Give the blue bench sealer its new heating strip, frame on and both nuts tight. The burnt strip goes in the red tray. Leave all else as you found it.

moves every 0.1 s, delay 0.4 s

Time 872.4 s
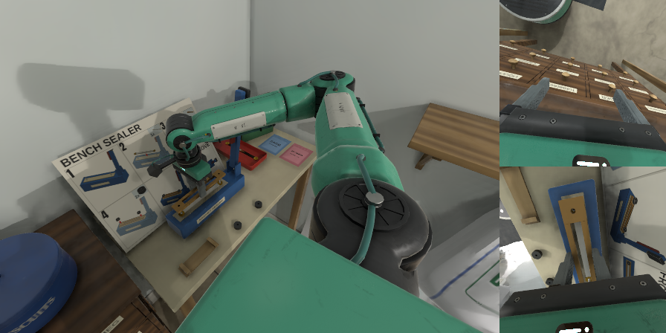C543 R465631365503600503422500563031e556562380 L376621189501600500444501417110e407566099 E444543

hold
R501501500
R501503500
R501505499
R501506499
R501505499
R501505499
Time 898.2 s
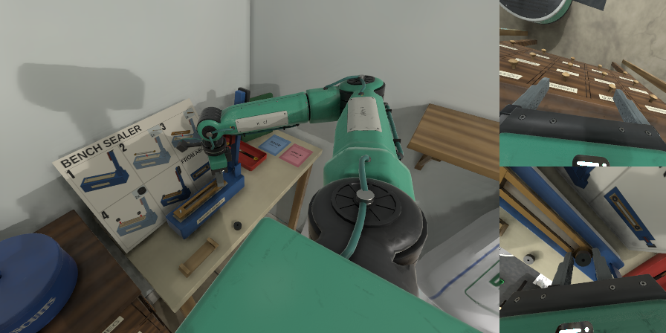C543 R479637382500600500462500592033e572563376 L376622189501600500444501417110e407566099 E444543

R501500500499446500500
R501501500500456500500
R501500500500470500486
R501500499500494500500
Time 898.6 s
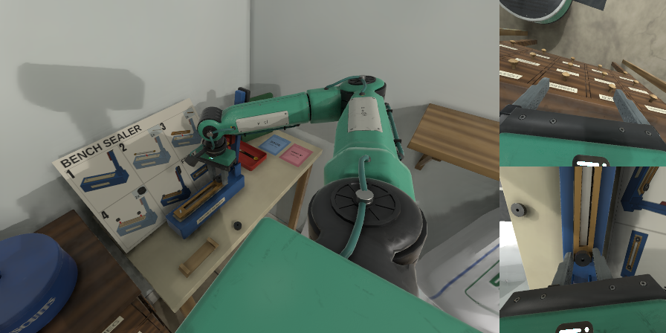C543 R479636382500600500406500534033e572562375 L376622189501600500444501417110e406566099 E444543

R501500499500518500500
R501500499500538500500
R501500499501550500494e492500503
R501500499501555500500
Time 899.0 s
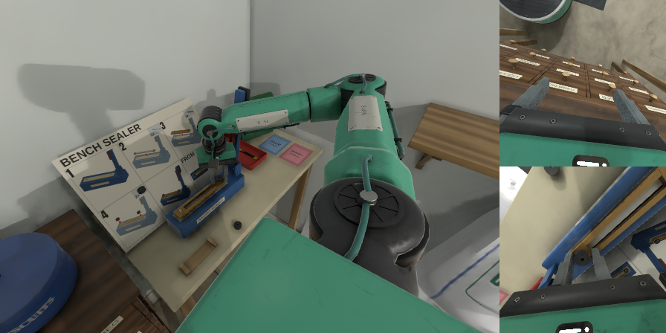C543 R479636382500600500405500470024e572562376 L376621189501600500444501417110e406566099 E444543

R500500499501556500500
R500500499500556500500
R500500499500556500500
R500500499501556500500
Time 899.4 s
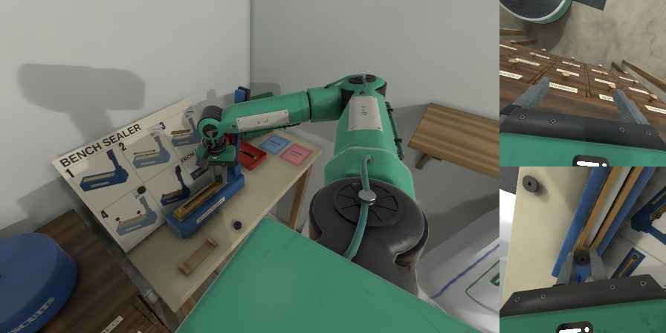C543 R479636382500600500402500518024e572562375 L376621189501600500444501417110e406566099 E444543

R500500499501554500500e492500503
R500500499500544500500
R500500499500530500510
R500500499500506500500
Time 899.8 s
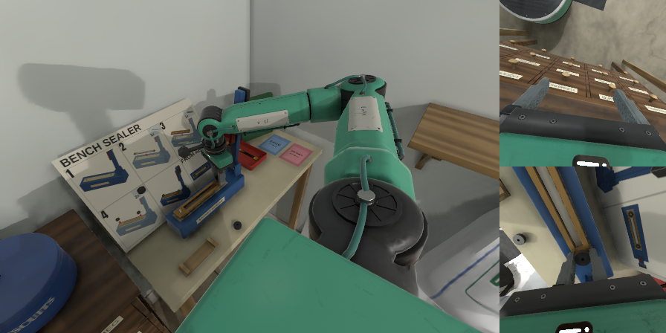C543 R479636382500600500448500585024e572563375 L376621189501600500444501417110e406566099 E444543

R501500499500482500500
R501500499500462500500
R501500500500450500500
R501500500499445500500
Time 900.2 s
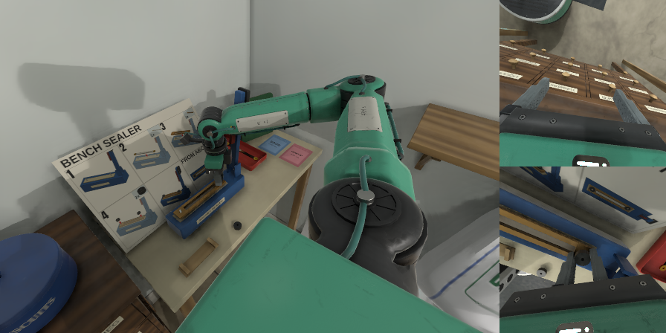C543 R479636382500600500510500600033e572563376 L376622189501600500444501417110e406566099 E444543

R501500500499444500500e493500503
R501500499500444501500
R501500499500444501500
R502500499499444500500
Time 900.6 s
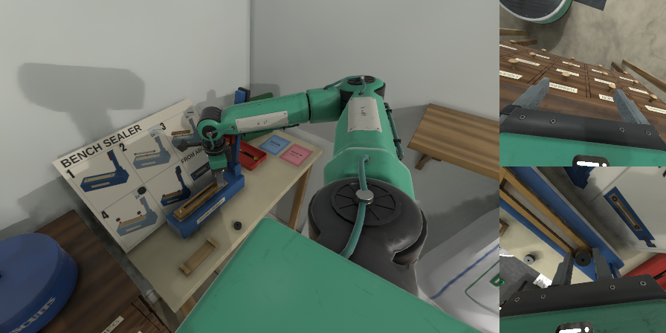C543 R479636382500600500462500593034e572563376 L376622189501600500444501417110e406566099 E444543

R501500500499446500500
R500501500500456500500e491498504
R501501499500470500485
R501499499500494500500
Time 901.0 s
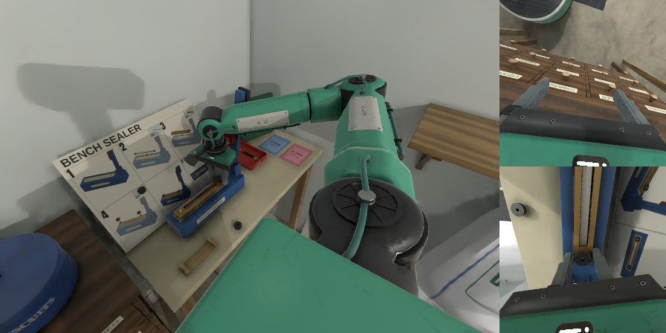C543 R479636382500600500406500534034e572562375 L376621189501600500444501417110e407566099 E444543

R501500499500518500500
R501500499500538500500
R501500499501551500500
R501500499501555500494
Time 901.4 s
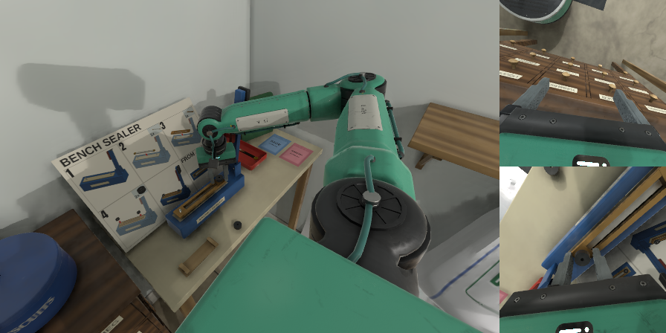C543 R479636382500600500405500470026e572561376 L376621189501600500444501417110e407566099 E444543

R501500499500556500500
R500500499500556500500
R500500499500556500500
R500500499501556500500e492500503
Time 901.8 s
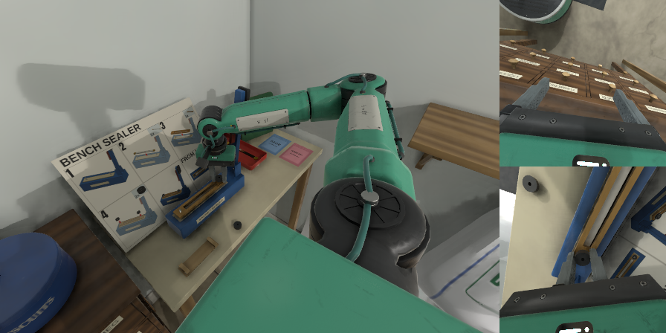C543 R479636382500600500402500518024e572562375 L376621189501600500444501417110e406566099 E444543

R500500499501554500500
R500500499501544500500
R500500499501530500510
R501500499500506500500
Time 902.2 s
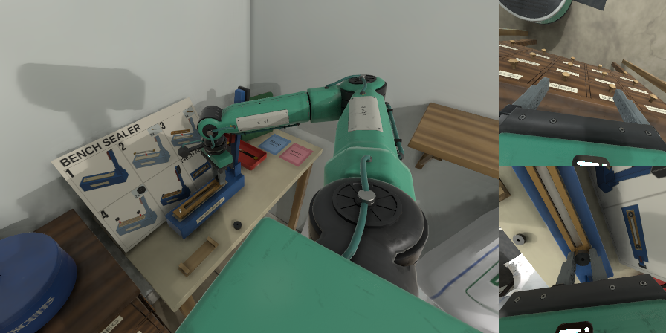C543 R479636382500600500447500585024e572563375 L376621189501600500444501417110e406566099 E444543

R501500499500482500500
R501500500500462500500
R501500499500450500500
R501500499500445500500e493500503
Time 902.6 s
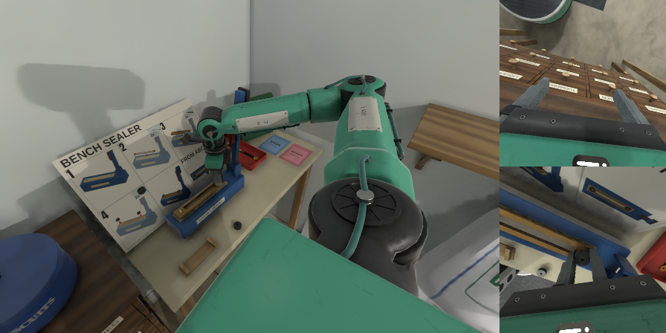C543 R479636382500600500510500600027e572563375 L376622189501600500444501417110e406566099 E444543

R501500500500444500500
R501500500499444500500
R501500499499444500500
R501500499499444501500e492499503
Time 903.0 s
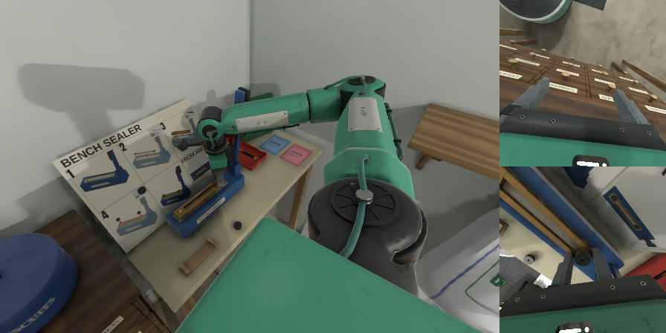C543 R479636382500600500463500593034e572563375 L376622189501600500444501417110e407566099 E444543

R501500500500446501500
R501500500500456500500
R501501499500470500485
R501500499500494500500
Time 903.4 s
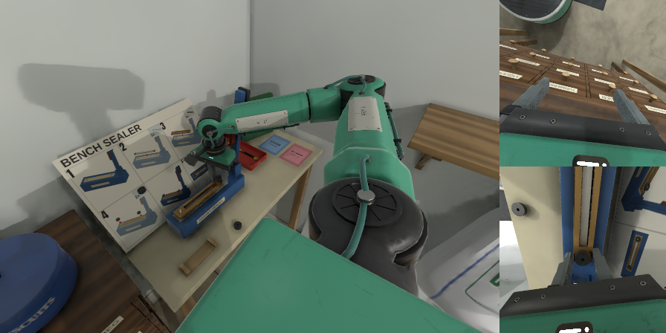C543 R479636382500600500406500534034e572563376 L376621189501600500444501417110e407566099 E444543

R501500499500519500500
R500500499500538500500
R500500499500550500500
R501500499500555500494
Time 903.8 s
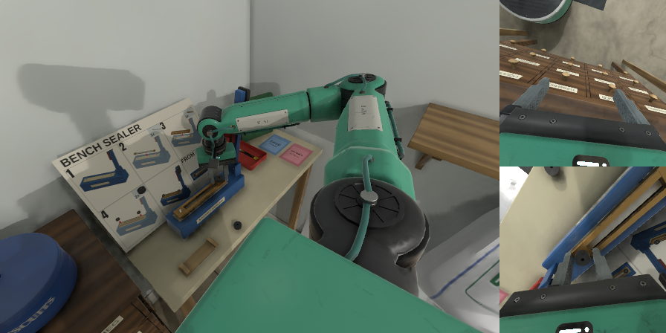C543 R479636382500600500405500470032e572562376 L376621189501600500444501417110e407566099 E444543

R501500499501556500500e492500503
R501500499501556499500
R501500499501556500500
R500500499500556500500
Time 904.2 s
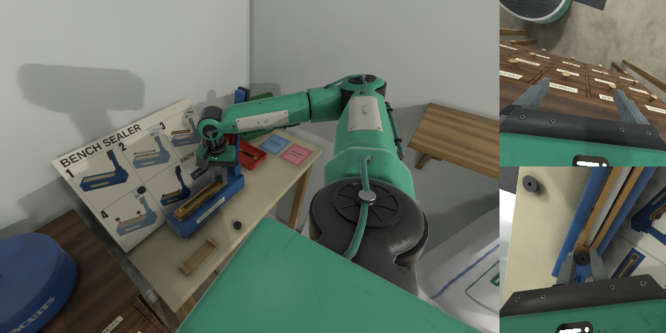C543 R479636382500600500402500518024e572562375 L376621189501600500444501417110e406566099 E444543

R501500499500554500500
R501500499501544500500
R501500499501533500500
R501500499501517500500
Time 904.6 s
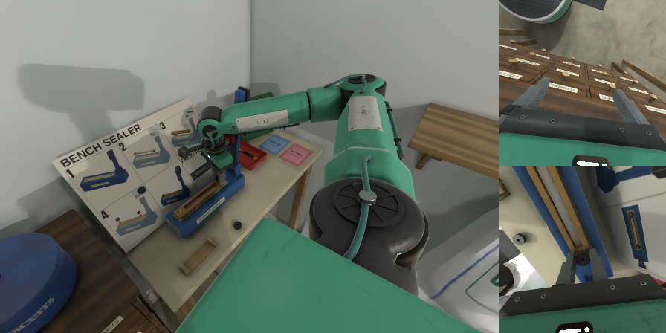C543 R479636382500600500447500585024e572562375 L376621189501600500444501417110e407566099 E444543

R501500499500505500500
R501500499500501500500
hold
hold
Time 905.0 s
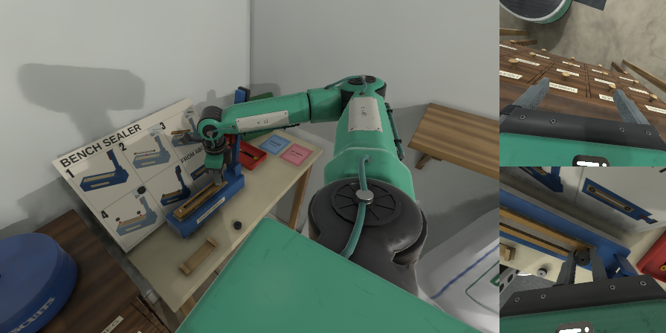C543 R479636382500600500511500599024e572563375 L376621189501600500444501417110e407566099 E444543

R500500499500488500510e491497504
R500500499500475500509
R501499500500461500500
R502500499500450500500
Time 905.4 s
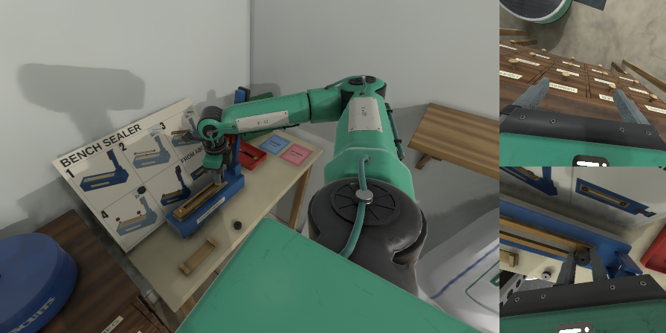C543 R479636382500600500516500599024e572563375 L376621189501600500444501417110e407566099 E444543

R501500499499445500500
R501501500499444500500
R501500500499444500500
R501500499500444500500
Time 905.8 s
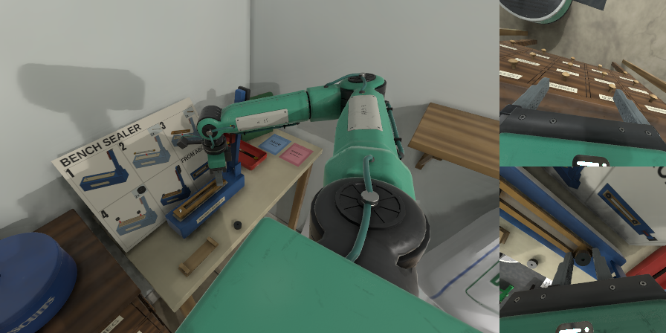C543 R479636382500600500472500596033e572562376 L376621189501600500444501417110e407566099 E444543

R501500499500444501500
R501501499499446500500e492500503
R501500500499456500500
R500500500500470500486
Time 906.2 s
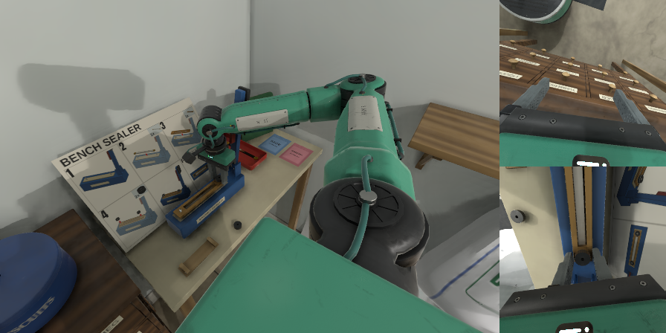C543 R479636382500600500410500543033e572562376 L376621189501600500444501417110e407566099 E444543

R501500499500495500500
R501500499500518500500
R501500499500538500500
R501500499501550500494
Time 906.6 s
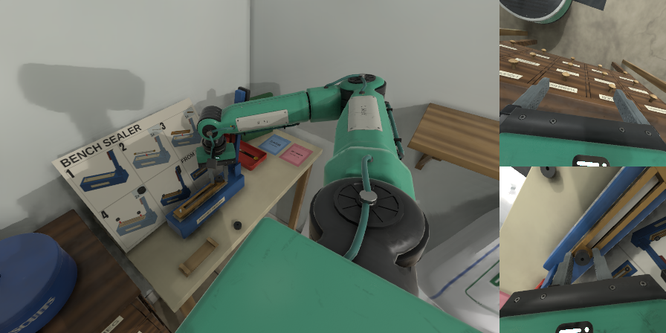C543 R479636382500600500404500474031e572562376 L376621189501600500444501417110e407566099 E444543

R501500499501555500500e492500503
R500500499501556500500
R500500499501556500500
R500500499501556500500
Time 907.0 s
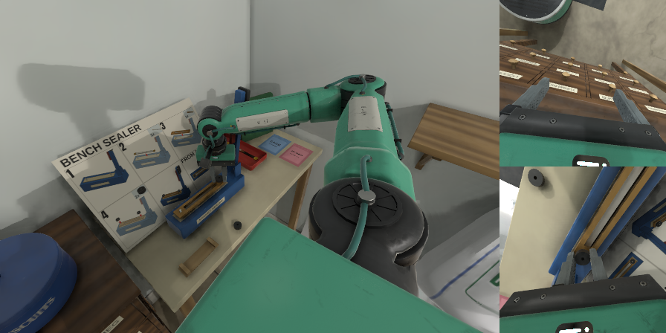C543 R479636382500600500400500507024e572562375 L376621189501600500444501417110e407566099 E444543

R500500499501556500500
R500500499501554500500
R500500499501545501500e492499503
R500500499501530501510
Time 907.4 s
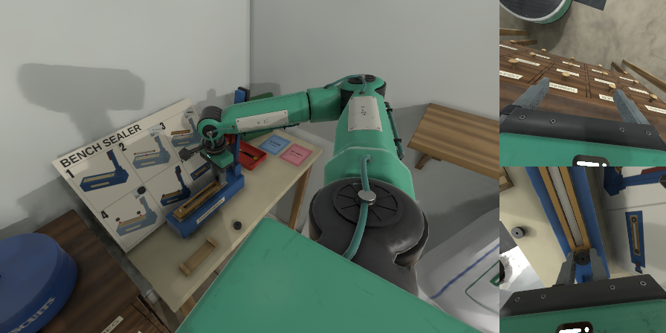C543 R479636382500600500439500579024e572562375 L376621189501600500444501417110e406566099 E444543

R500500499500505500509
R501500499500482500500
R501500500500463500500
R501500500500450500500
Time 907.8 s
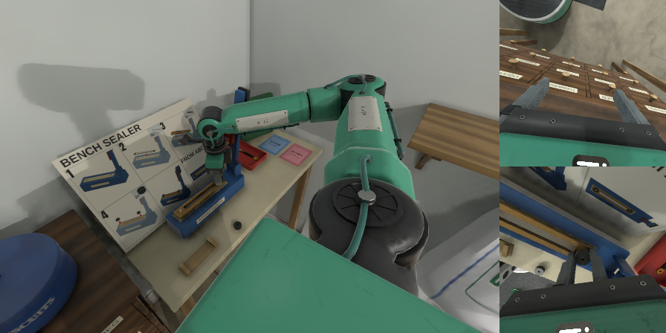C543 R479636382500600500506500600024e572562376 L376621189501600500444501417110e406566099 E444543

R501501499500445500500
R501501499499444501500
R501500500499444501500
R501500500500444500500e492500503
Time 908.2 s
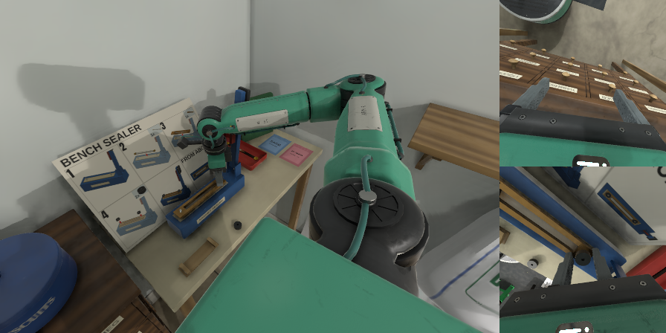C543 R479636382500600500472500596033e572562376 L376621189501600500444501417110e406566099 E444543

R501500499500444500500
R501500499499446500500
R501500499499456500500
R501500500500470500486
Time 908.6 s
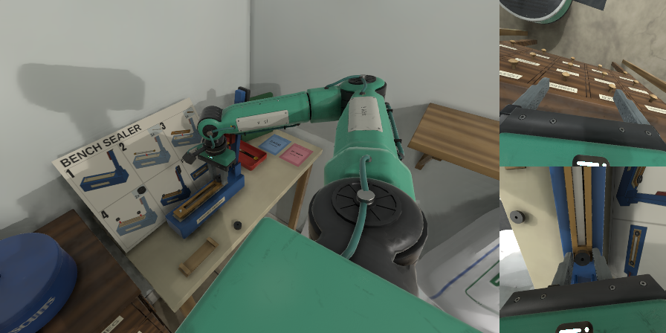C543 R479636382500600500410500544033e572563375 L376621189501600500444501417110e406566099 E444543

R501500500500494500500
R501500499500518500500
R500500499501538500500e493500503
R501500499501550500500
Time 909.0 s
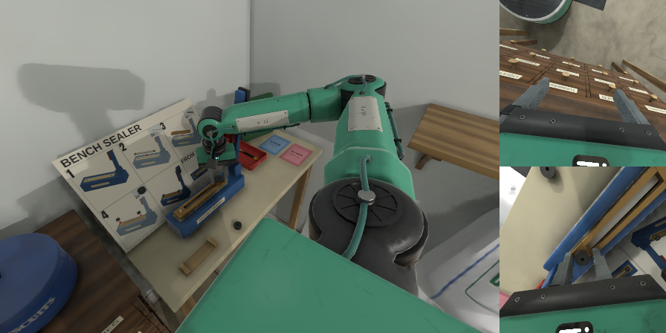C543 R479636382500600500403500474033e572562375 L376622189501600500444501417110e407566099 E444543

R501500499501555500494
R501500499500556500500
R500500499500556500500
R500500499501556500500e491499504
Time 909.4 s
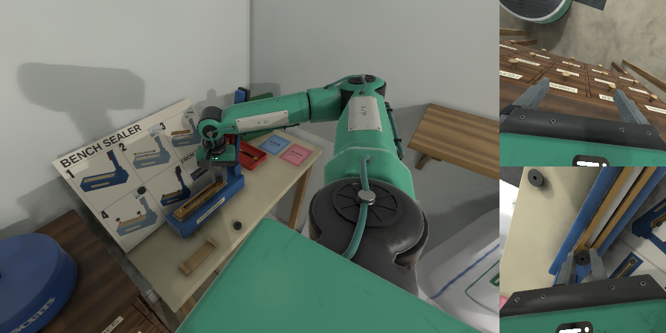C543 R479636382500600500400500508024e572563375 L376622189501600500444501417110e406566099 E444543

R500500499501556500500
R500500499501554500500
R500500499500544500500
R500500499500530500510
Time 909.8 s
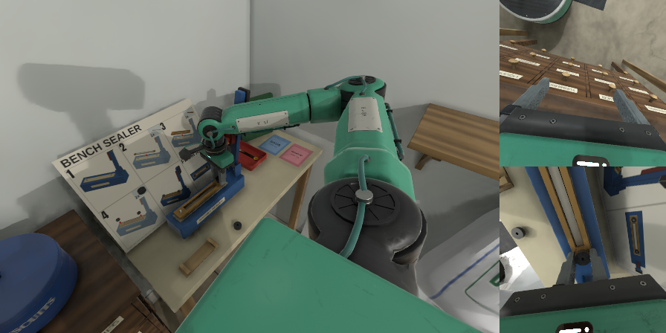C543 R479636382500600500439500579024e572563375 L376622189501600500444501417110e406566099 E444543

R500500499500506500500
R501500499500482500500
R502500500500462500500
R502500500500450500500
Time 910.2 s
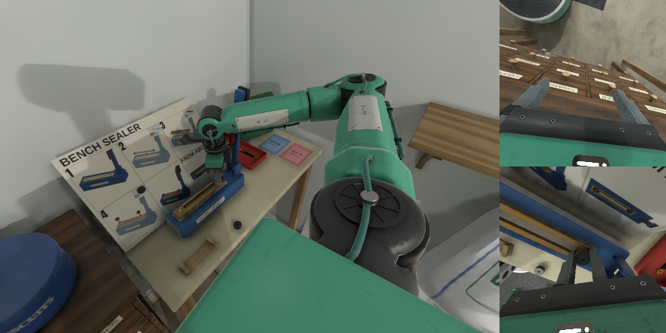C543 R479636382500600500505500600024e572562376 L376621189501600500444501417110e406566099 E444543

R501500499499445501500
R501501499499444500500e492499503
R501501500500444500500
R500500500500444500500
